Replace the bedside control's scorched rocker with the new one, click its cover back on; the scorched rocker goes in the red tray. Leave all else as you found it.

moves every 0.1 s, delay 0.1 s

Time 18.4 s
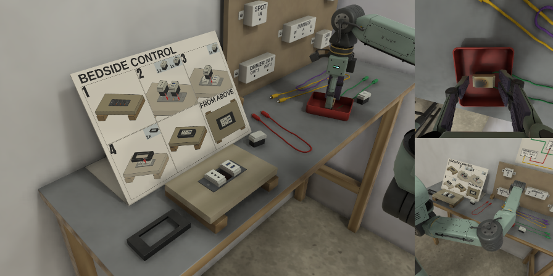C534 R592629496500600500544500590060e648585427

R515475506500505500500
R530480512500511500500
R543490517500516500500
R547500519500517500500
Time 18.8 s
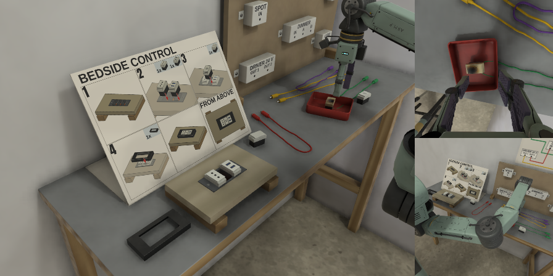C534 R600619499500600500553500585060e648581426

R548505520500518500500
R546505519500517500500
R538504515500514500500
R526503511500509499500
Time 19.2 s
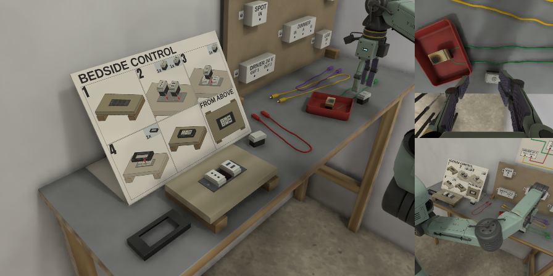C534 R620621507499600499572501569060e649582425

R514502506501505499500
hold
hold
hold
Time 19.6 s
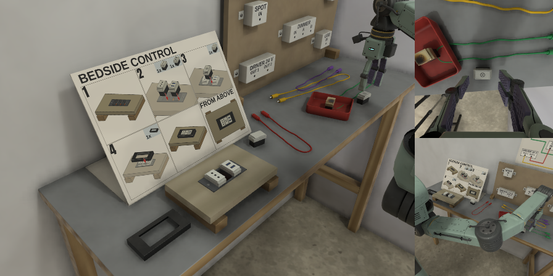C534 R625621509500600500577500564060e650582425

R498508500500502500500
R497515499500503500500
R498519499
R499517499500501500492
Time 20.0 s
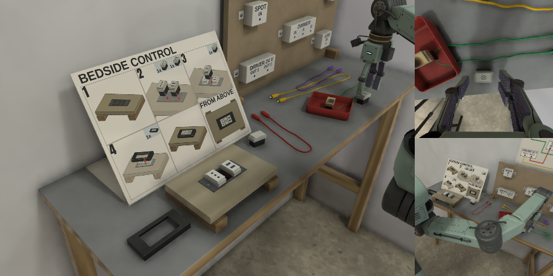C534 R624626509500600500578500562060e651585425

R500512500
R500508500
R500504500
hold
